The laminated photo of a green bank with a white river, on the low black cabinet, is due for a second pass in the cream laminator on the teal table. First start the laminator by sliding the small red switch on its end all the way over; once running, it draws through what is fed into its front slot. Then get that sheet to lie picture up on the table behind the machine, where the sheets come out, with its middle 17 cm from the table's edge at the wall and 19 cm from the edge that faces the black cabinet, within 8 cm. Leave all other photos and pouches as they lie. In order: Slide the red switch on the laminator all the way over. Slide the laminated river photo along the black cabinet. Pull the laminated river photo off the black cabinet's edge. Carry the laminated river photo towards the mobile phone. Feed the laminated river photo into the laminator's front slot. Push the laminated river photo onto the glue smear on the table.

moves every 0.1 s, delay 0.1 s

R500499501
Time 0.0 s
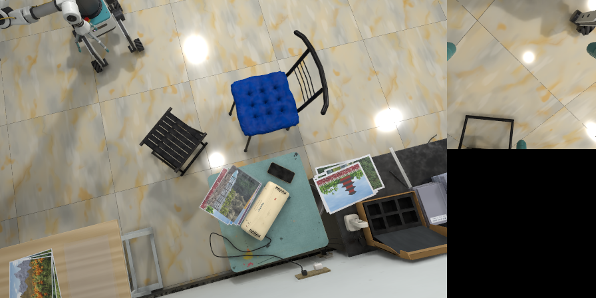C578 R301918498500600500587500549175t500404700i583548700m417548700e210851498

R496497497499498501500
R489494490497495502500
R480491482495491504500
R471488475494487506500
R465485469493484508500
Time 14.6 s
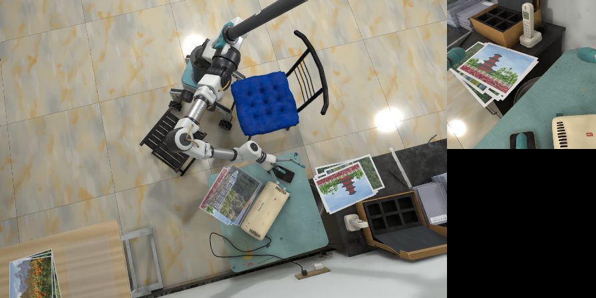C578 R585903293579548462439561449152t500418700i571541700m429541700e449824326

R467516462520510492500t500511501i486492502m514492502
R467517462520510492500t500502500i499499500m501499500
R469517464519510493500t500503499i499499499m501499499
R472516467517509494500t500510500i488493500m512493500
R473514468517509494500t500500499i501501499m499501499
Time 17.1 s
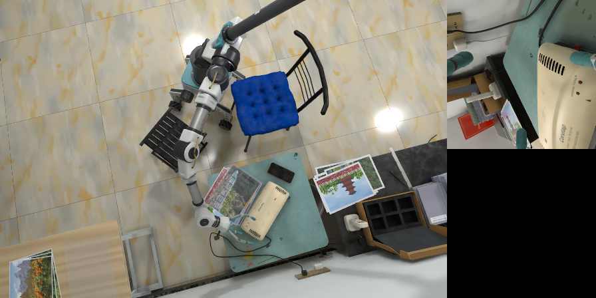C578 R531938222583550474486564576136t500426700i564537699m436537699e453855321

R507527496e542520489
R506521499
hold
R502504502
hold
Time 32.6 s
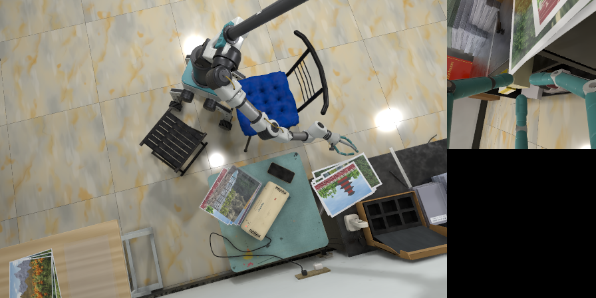C578 R697965342586532461477594525024t500481699i516509699m484509699e555897358

hold
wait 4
R498498500
hold
hold
hold
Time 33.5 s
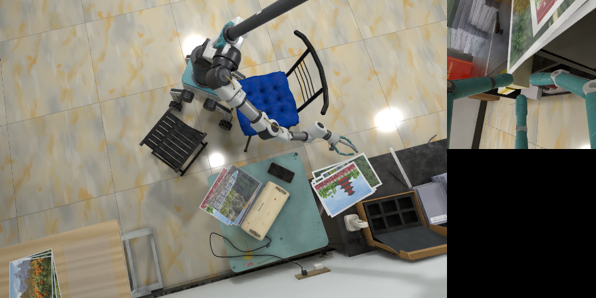C578 R697965341586532461477594525024t500481699i516509699m484509699e555897359

hold
R502497498
R505497495501500501500
R510497492
R512496489
R514496488
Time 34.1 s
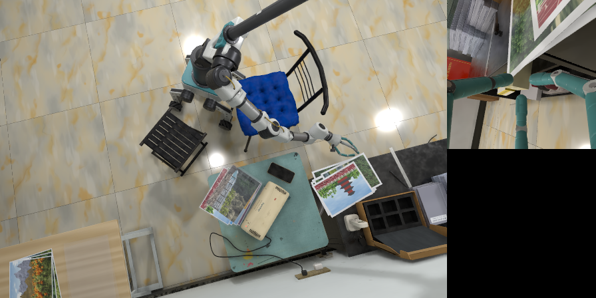C578 R699965339586533461476594526024t500481699i516509699m484509699e556897360

R514496487
R513497489
R510496491
R505496495
hold
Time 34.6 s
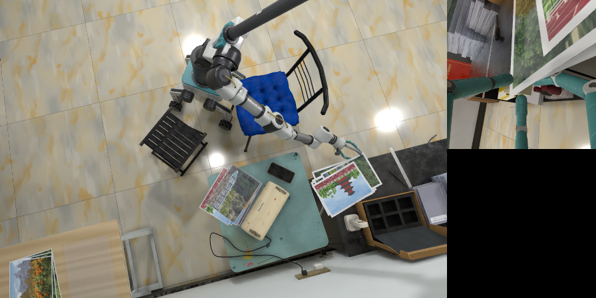C578 R705965335586533461476594526024t500481699i516509699m484509699e562898369

hold
hold
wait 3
R496496502
R495495502
hold
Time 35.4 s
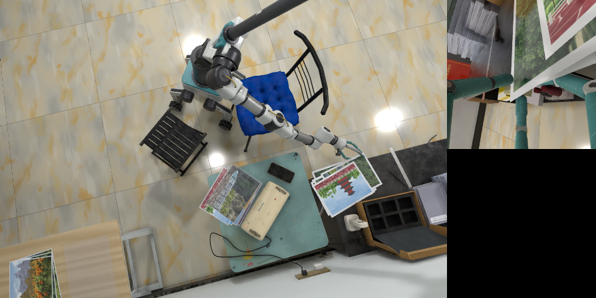C578 R706965334586533461476593526024t500481699i516509699m484509699e563898371

hold
hold
hold
hold
Rt500505500i496498500m504498500
R497496502500499499500
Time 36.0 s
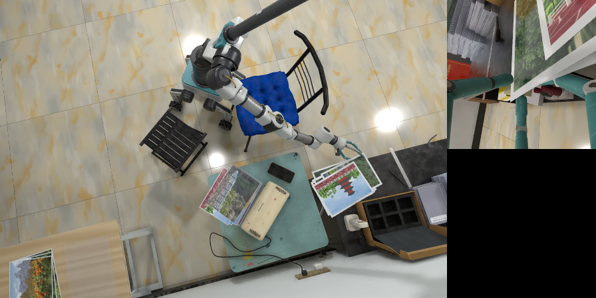C578 R705965334586533461476593526024t500482699i516509699m484509699e562898370

R498496502t500505500m504498500
Rt500505500i497498500m504498500
Rt500505500i497498500m504498500
R497495502t500505500i497498500m504498500
Rt500505500i496498500m504498500
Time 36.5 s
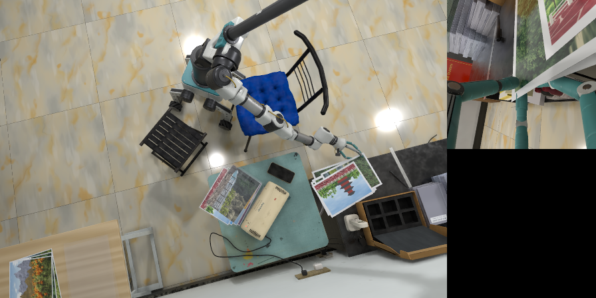C578 R705964334586532462476594526009t500490699i510506699m491506699e563898370

Rt500505500m504497500
Rt500506500i496498501m504496500
Rt500507499i496497500m505496499
R497497502t500502499i495496500m506495499
Ri494496499m506494499
Ri494495499m506494499
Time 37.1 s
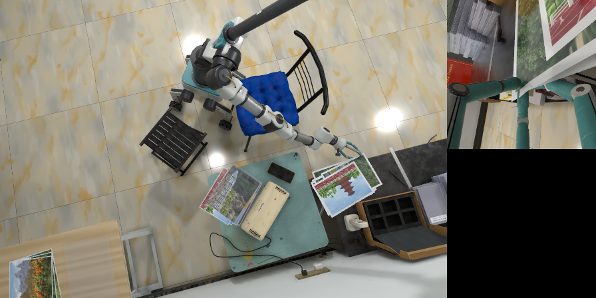C578 R705964334586532462476594526002t500492701i505504701m495505701e562898369

Rt500511496i490493495m510492495
Rt500526489i472483484m528483484
R497496503t500539480i457475470m543474470
R497496506t500543477i452472465m547471465
R496497509499499501500m548472465
R496499515500496503500t500540479i457470467
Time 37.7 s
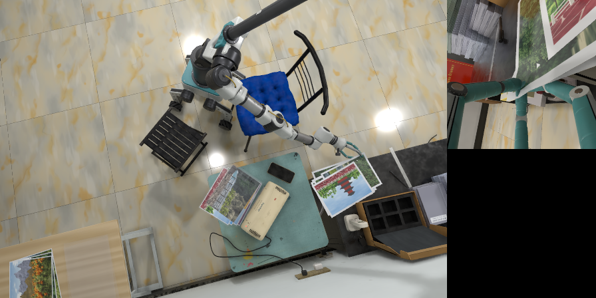C578 R705963334586531460478594525000t500495698i500505699m495500701e563898371

R496497518500495503500t500539480i467467471
R496497521499495503500
R496497523499495503500
R496496524498495503500
R495496523498495503500
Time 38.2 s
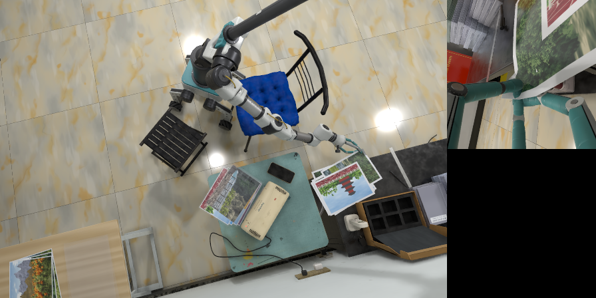C578 R705964341587534465473594523007t500496698i484510695m495498700e561897366

R496496524498495502500
R496497523498495502500
R496497523499495502500e501496498
R496496522499496502500e502495498
R497496520499496502500
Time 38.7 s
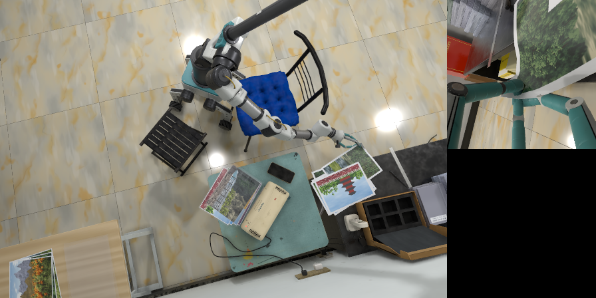C578 R704964349588536469469593519007t500496698i483510695m495498700e559895362

R497497517499497502500
hold
hold
hold
hold
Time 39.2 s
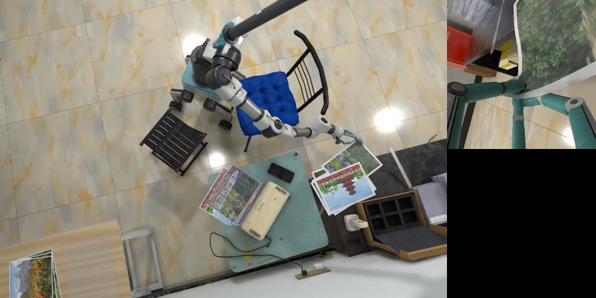C578 R703964356589537473466593517007t500497698i483510695m495498700e559893360

hold
hold
R500498501
R501498501
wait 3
Rt500537481i473469474m549477466
Rt500524488i485476483m535485478
R499498501t500499498i511491498m508501493
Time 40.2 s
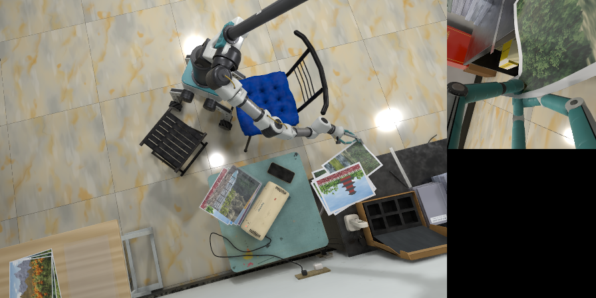C578 R703964356589537473466593517008t500497698i482511694m495498700e560893361

Rt500481502i533503505m487512499
Rt500479503i535504506m484515501
Rt500482503i523504504m484514502
Rt500495501i510500501m493504501
Rt500501500m499500500
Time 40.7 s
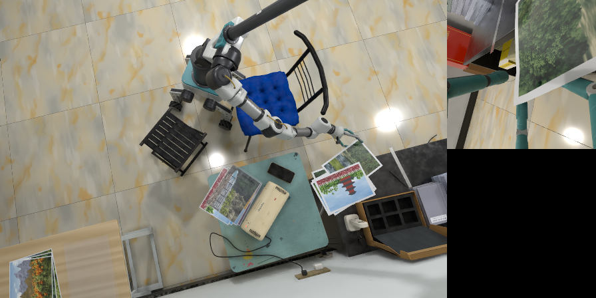C578 R703964356589538473466593517038t500473700i519514700m477514700e560893361

Rm502498500
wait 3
R499498501
hold
R499500501
R499501501
R499502501
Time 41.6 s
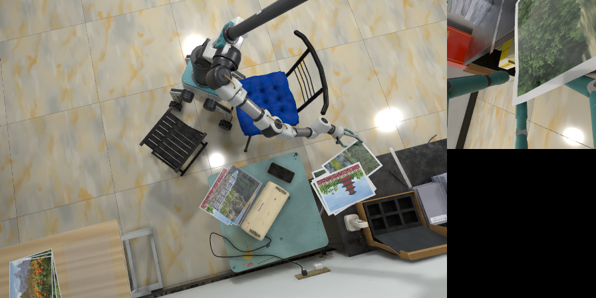C578 R703964356589538473466593517036t500475700i521512700m479512700e560894361

R499502501
R499502501
hold
R498501502499499500500
R493500506499498501500
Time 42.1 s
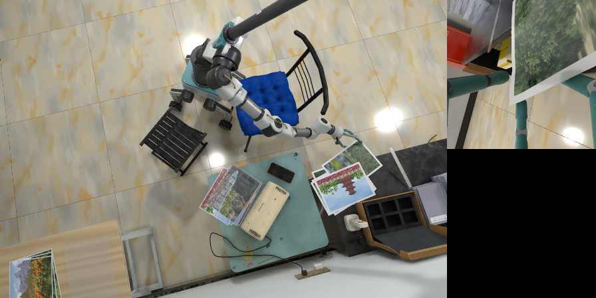C578 R703966356589538473466593517036t500475700i521512700m479512700e560895362

R487500510498497503500
R480499513498496505500
R474499514498495505500
R466500508498497504500
R460499500498499502500
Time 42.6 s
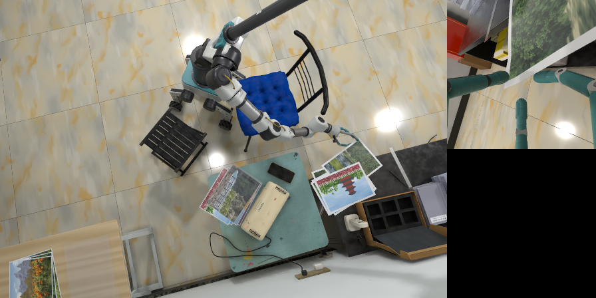C578 R697967360588541476461591513036t500475700i521512700m479512700e557893357

R455497490498502500500
R451496481498505498500e470497469
R448496476498507496500e467499470
R448496474498507496500e467500473
R452497476499507496500
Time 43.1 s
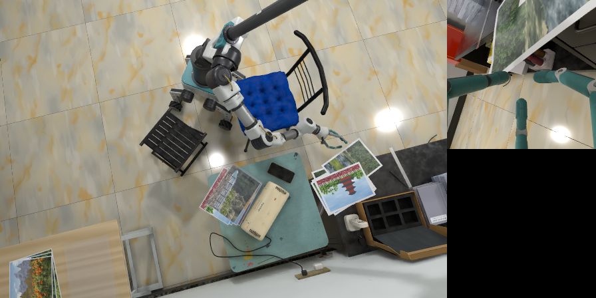C578 R678966354587540471462592512036t500475700i521512700m479512700e546890343

R460497480499506496500
R474498487
R486498493
R495497498
hold
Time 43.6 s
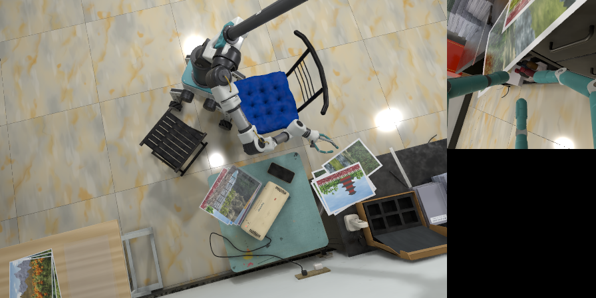C578 R666965347587536465467593513036t500475700i521512700m479512700e536890336

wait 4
R500499501
hold
hold
R500499500
hold
hold
hold
R503498497
R506498493499500499500
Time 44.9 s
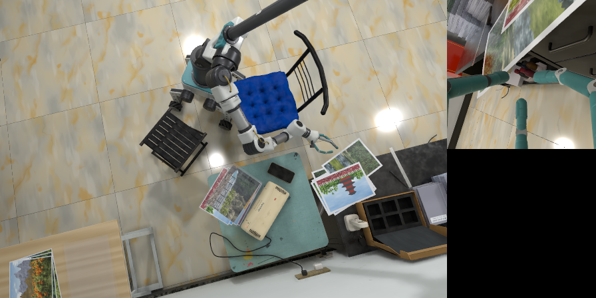C578 R666966347587536465467593513036t500475700i521512700m479512700e536891336

R511497489
R514497485499501498500
R517497483
R518498482499501498500
R517498482499501498500
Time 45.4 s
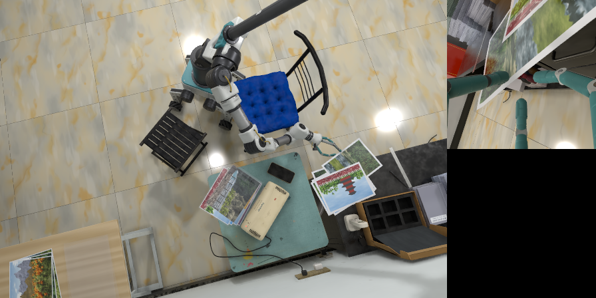C578 R670965342587534464468594513036t500475700i521512700m479512700e537891338

R516498483499501498500e512503510
R515497485
R513497487499501499500
hold
hold
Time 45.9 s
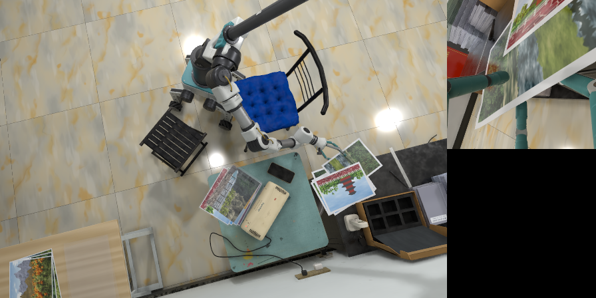C578 R677965335587532463471595512036t500475700i521512700m479512700e541892340

R501497499500500499500
hold
hold
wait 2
Rt500506500i495497500m505497500
hold
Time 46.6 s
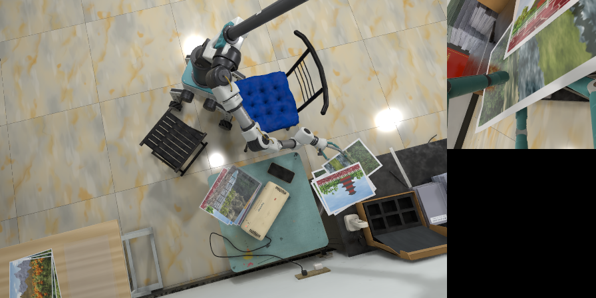C578 R678965334587531463472595512036t500475700i521512700m479512700e542892341

Rt500506500i495497500m505497500
Rt500506500i495497500m505497500
Rt500506500i496497500m505497500
Rt500506500i495497500m505497500
Rt500506500i495497500m505497500
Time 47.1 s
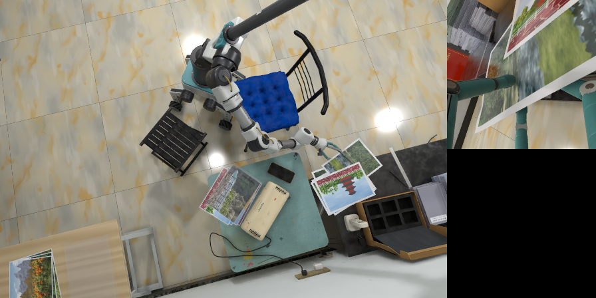C578 R678965334587531463472595512016t500486700i513507700m487507700e542892341

Rt500506500i495498500m505497500
Rt500506500i495497500m505497500
Rt500507499i495497500m505497499
Rt500504499i495496500m506496499
R500498501t500503499i494496499m506495499
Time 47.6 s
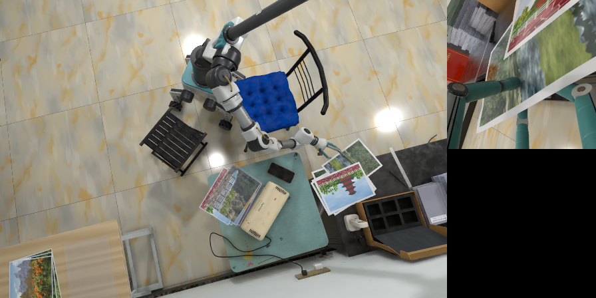C578 R678965334587531463472595512004t500492701i506505701m493506701e542892341

Ri493495499m506495499
Rm506494499
Rt500518493i481488490m518487490
Rt500533484i463478476m536478477
Rt500544476i451471463m548471464
Ri451473464
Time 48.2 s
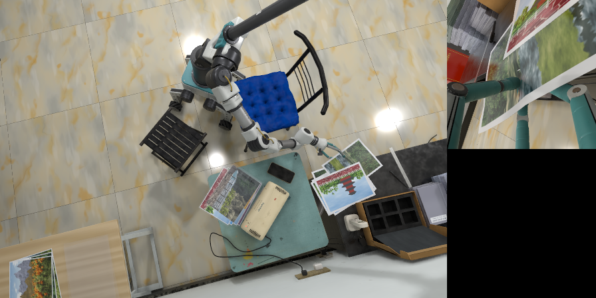C578 R678965334587531463472595512000t500493700i504501700m498503700e542892341

Ri452474466m546471466
Rt500541478
R499497501
Rm545470466
Rm538466468
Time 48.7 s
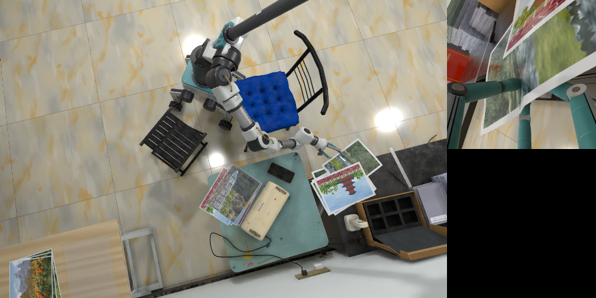C578 R678965334588531463472595512000t500494699i503500699m506508698e542892341

hold
R500497500
hold
hold
R500497501
hold
hold
hold
R499498501
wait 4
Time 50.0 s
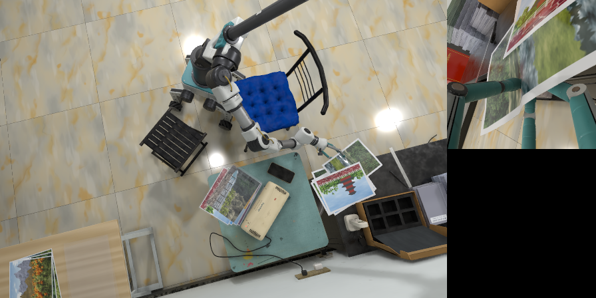C578 R678964334588531463472595512001t500494699i503500699m507509698e542892341

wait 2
R499497503
R498496507
R496493513500499499500
R494491519499498498500
R493489524499497497500
R491486527498497496500
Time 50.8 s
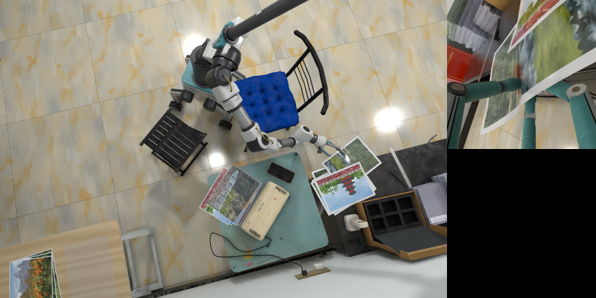C578 R677963337588530463472595512001t500494699i503500699m507509698e541891340

R490482529498497494500
R488477531497496492500
R487472531496495490500e495499496
R486467529496495489500
R486461526496495489500i452474466
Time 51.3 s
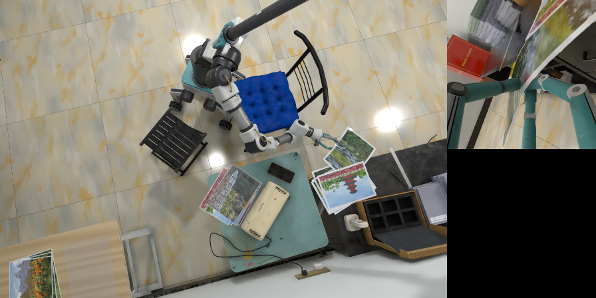C578 R673954350592520467481598507001t500495699i503500700m507510698e538892338

R486456523496496489500
R486451519497496490500
R486448515497497491500e490486487
R487449511498497492500
R489453509498497493500
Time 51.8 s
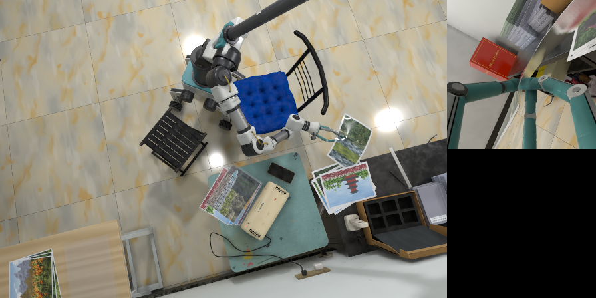C578 R668936358596506472494600502001t500495698i503501700m507510698e534888334

R491465507498498494500
R495478504
hold
R499495501500500499500
hold
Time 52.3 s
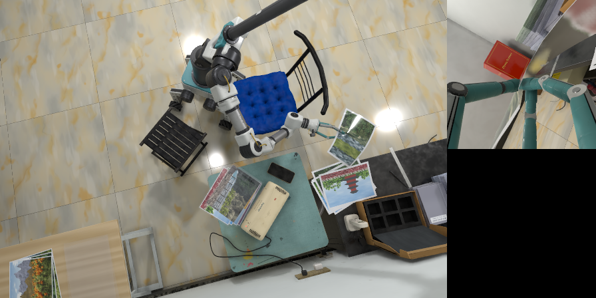C578 R666925360596500474500600500001t500496698i503501700m507510698e531884330

hold
hold
hold
hold
hold
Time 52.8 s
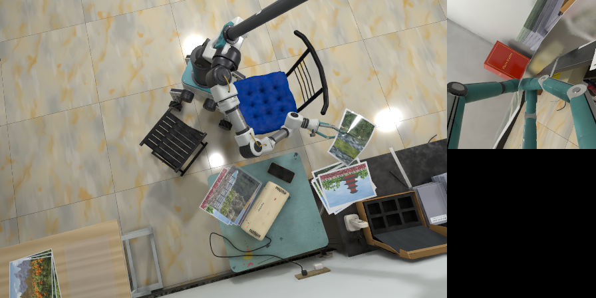C578 R665925360596500474500600500001t500496698i503501700m507510698e531884330

hold
hold
hold
hold
hold
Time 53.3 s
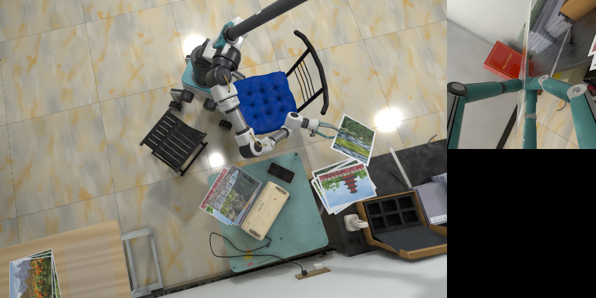C578 R665925360596500474500600500001t500496698i503501700m508510698e531884330

hold
hold
hold
hold
hold
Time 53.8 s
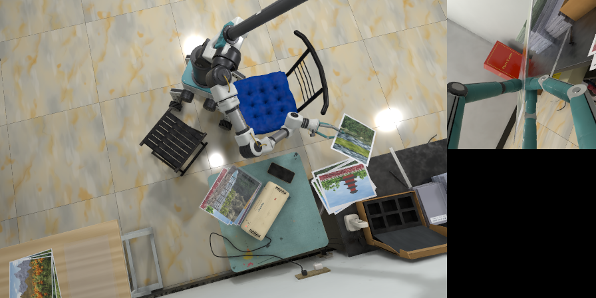C578 R665925360596500474500600500001t500496698i503501700m508510698e531884330

hold
hold
hold
hold
hold
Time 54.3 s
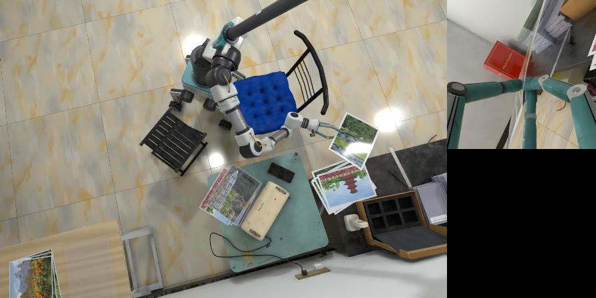C578 R665925360596500474500600500001t500496698i503501700m508510698e531884330

hold
hold
hold
hold
hold
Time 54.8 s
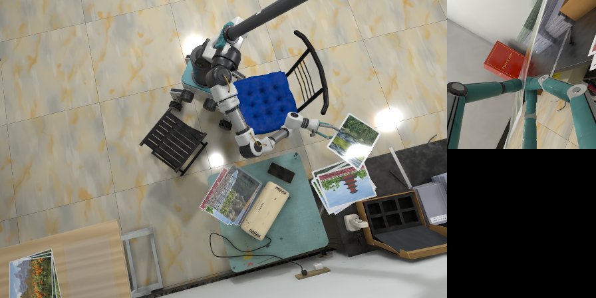C578 R665925360596500474500600500001t500496698i503501700m508510698e531884330

hold
hold
hold
hold
hold
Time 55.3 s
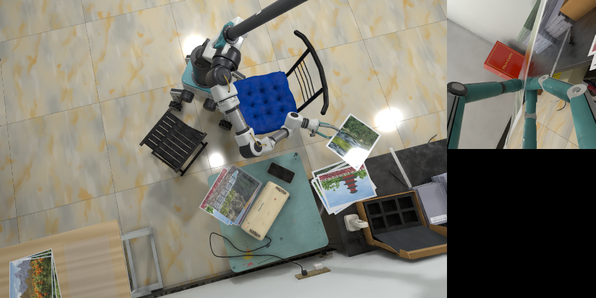C578 R665925360596500474500600500001t500496698i503501700m508510698e531884330

hold
hold
hold
hold
hold
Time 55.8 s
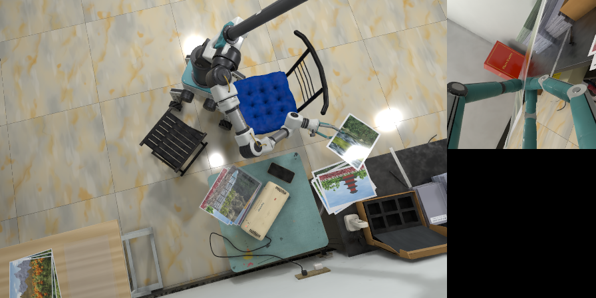C578 R665925360596500474500600500001t500496698i503501700m508510698e531884330

hold
hold
hold
hold
hold
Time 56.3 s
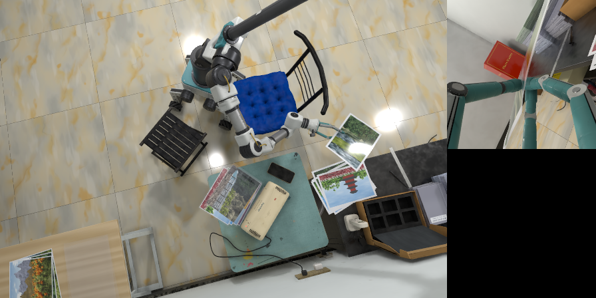C578 R665925360596500474500600500001t500496698i503501700m508510698e531884330

hold
hold
hold
hold
hold
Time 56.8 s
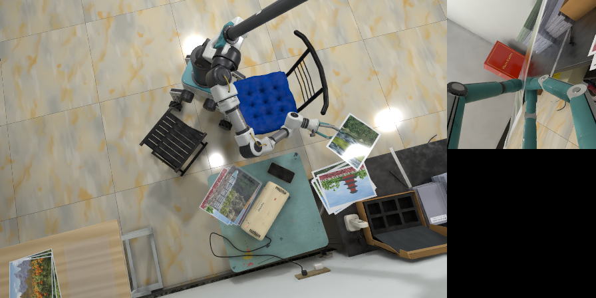C578 R665925360596500474500600500001t500496698i503501700m508510698e531884330

hold
R496499493501502500500
R493501485503505499500
R490502475505508499500e493502497
R488503469507510499500e491502496
R486503462508512499500e489502496
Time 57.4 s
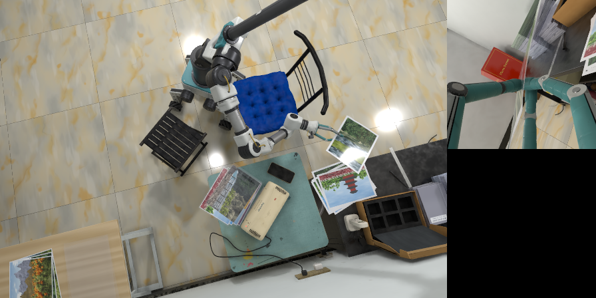C578 R664925355595501470500600503001t500496698i503501700m508510698e530885330

R483504458509513499500e487503496
R482505455510514499500e487503496
R482505455510514499500e488503496
R483505454510515499500e489502496
R483504454509515499500
